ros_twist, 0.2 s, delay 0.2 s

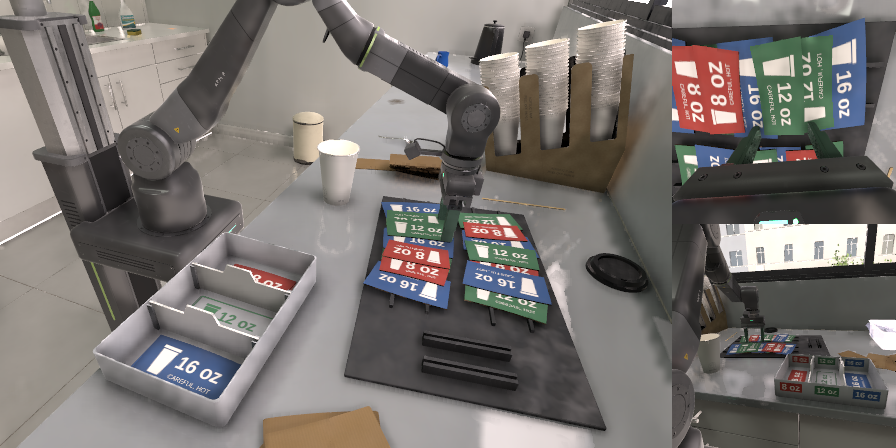R 667 47 39, 0 0 -100, -15 99 0, 67. Base. Camera 630 -626 448, -22 80 -55, 96 29 4

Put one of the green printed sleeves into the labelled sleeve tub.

twist: {linear: {x: -0.001, y: 0.000, z: -0.015}, angular: {x: 0.00, y: 0.00, z: 0.00}}
gripper: {position: 0.067}
cmd_vel: {linear: {x: 0.000, y: 0.000}, angular: {z: 0.00}}
